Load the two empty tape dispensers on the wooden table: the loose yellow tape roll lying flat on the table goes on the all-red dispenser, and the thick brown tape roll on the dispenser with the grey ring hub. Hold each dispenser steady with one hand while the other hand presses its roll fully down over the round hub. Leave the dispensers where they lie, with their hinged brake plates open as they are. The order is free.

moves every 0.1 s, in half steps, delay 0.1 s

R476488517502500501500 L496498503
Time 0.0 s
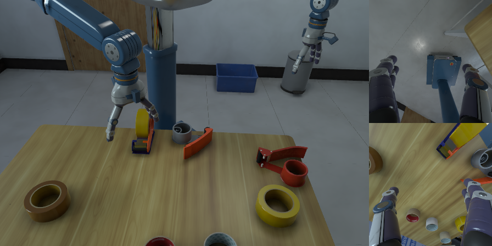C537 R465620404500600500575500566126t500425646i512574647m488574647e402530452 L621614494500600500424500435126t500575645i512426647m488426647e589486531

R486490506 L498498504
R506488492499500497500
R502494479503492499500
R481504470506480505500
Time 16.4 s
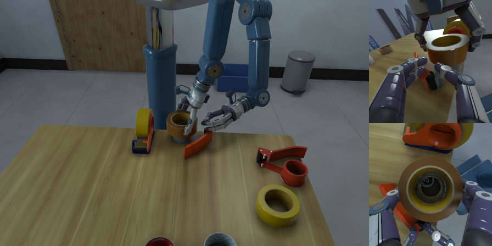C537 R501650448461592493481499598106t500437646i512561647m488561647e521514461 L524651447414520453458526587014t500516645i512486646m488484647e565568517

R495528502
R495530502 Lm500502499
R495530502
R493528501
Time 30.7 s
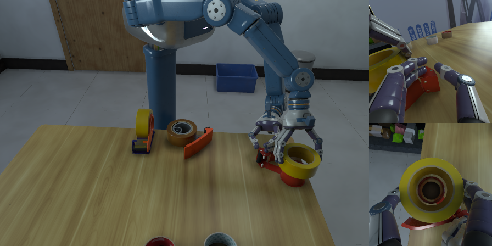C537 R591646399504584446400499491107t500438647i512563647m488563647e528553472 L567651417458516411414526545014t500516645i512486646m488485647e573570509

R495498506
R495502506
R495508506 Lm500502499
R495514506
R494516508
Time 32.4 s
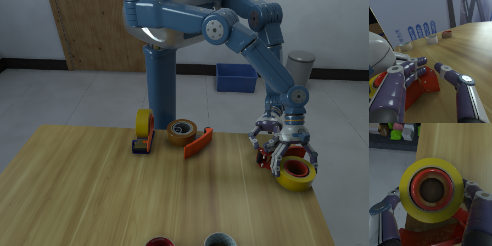C537 R591660398505584446400500492107t500439647i512563647m488563647e528566469 L567651417458516411414526545014t500516645i512486646m488484646e573570509

hold
R482504513501500503500t500512502i500489502m500489502 Lm500503500
Rt500499500i500500501m500500501
R482502513t500498500i500502500m500502500
R485496512t500496500i500504500m500504500 L496498507
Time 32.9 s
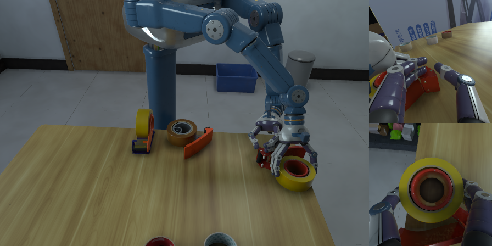C537 R591660399505584446400500492110t500437647i512564647m488564647e528566469 L567651417458516411414526545014t500516645i512486646m488485647e573570509

R488474510i500504500m500504500 L504488520m500503499
R489446508 L514478538
R491420509t500498500i500501500m500501500 L527472563
R489412513500500500500t500498500 L531474576m500499500
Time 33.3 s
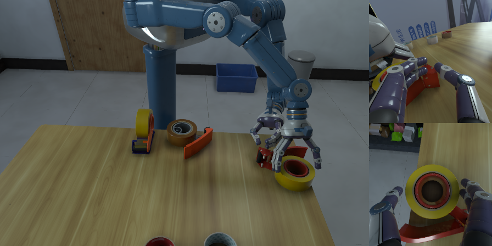C537 R591653398505584446400500492118t500433647i512568647m488568647e528561470 L570649422458516411414526545013t500516645i512486646m488487646e574567509

R487442512 L520484553
R488480510t500498500i500501500 L505494521m500498500
Rt500499499
L496498500m500499500
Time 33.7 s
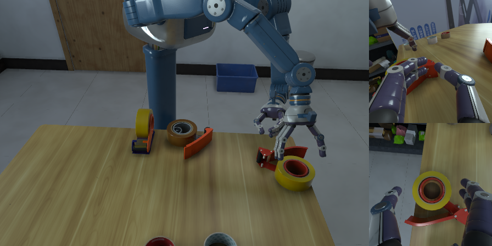C537 R591643399505584446400500492120t500431646i512568647m488568647e527550472 L574646430458516411414525545014t500516645i512486646m488486646e579561512

hold
Rm500501500
R496496509
R494496508 L496496503
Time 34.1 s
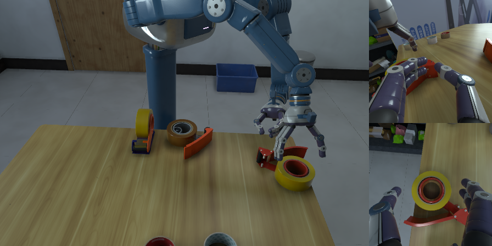C537 R591643399504584446400500492120t500431646i512569647m488568647e528551472 L574646430458516411414525545014t500516645i512486646m488485646e579561512

hold
hold
hold
R496456507 L515484537t500512500i500487500m500487500
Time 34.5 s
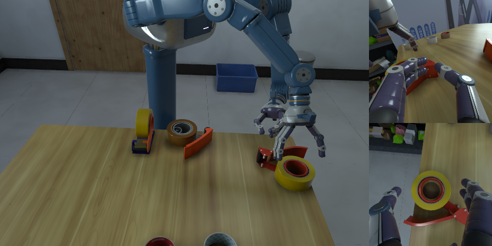C537 R590643399504584446400500492121t500431646i512569647m488569647e528550472 L574646430458516411414525545014t500516645i512486646m488485646e579561512

R496420507 L537470570t500524500i500477500m500477500
R498416508 L546462586t500533500i500468500m500471501
R497440510 L545462588t500540500i500463501m500461500
R495470506 L545464585t500539500i500463501m500462501
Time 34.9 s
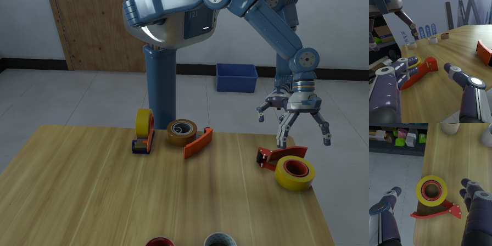C537 R591630399505584446400500492121t500431646i512569647m488569647e526542475 L582640444458516411414526545062t500541646i512462647m488463647e586554517

R496490504 L544466578500500500500t500525500m500473500
L537472565t500513499i500486499
L525480548t500505499i500492499m500493499
L512488529i500495499
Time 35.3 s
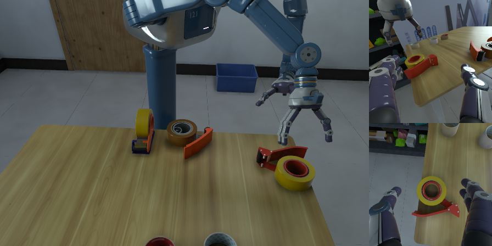C537 R591628399504584446400500492121t500431646i512569647m488569647e526540476 L590634458459516410414525544125t500573646i512431648m488430648e598546528

hold
hold
R496498504
hold
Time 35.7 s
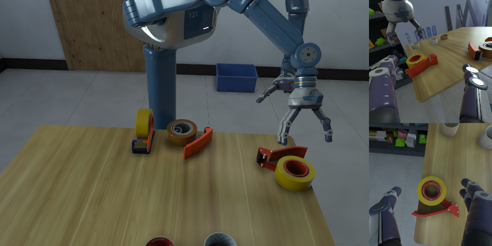C537 R591628399504584446400500492121t500431646i512569647m488569647e526540476 L591634460458516411414525545126t500576646i512426647m488426647e601545531

hold
L498500504
L499502502
hold
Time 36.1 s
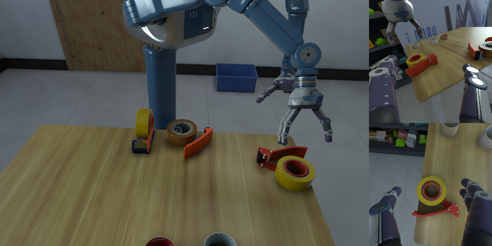C537 R591627399504584446400500492121t500431646i512569647m488569647e526540476 L591634460458516411414525545126t500576646i512426647m488426647e601545531

R497498505
hold
L498498504
hold
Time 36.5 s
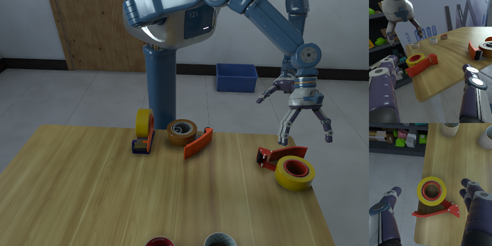C537 R591628399504584446400500492121t500431646i512569647m488569647e526540475 L591634460458516411414525545126t500576646i512426647m488426647e601545531

hold
hold
hold
hold
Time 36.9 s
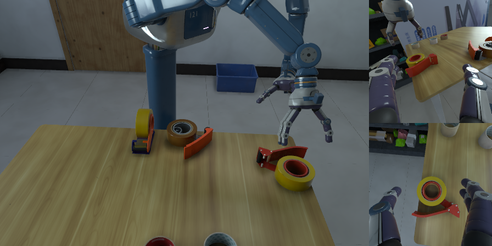C537 R591628399504584446400500492121t500431646i512569647m488569647e526540475 L591634460458516411414525545126t500576646i512426647m488426647e601545531

hold
hold
hold
hold
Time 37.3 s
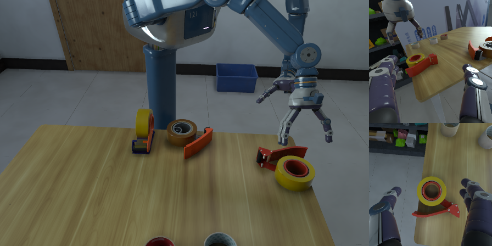C537 R591628399504584446400500492121t500431646i512569647m488569647e526540475 L591634460458516411414525545126t500576646i512426647m488426647e601545531

done
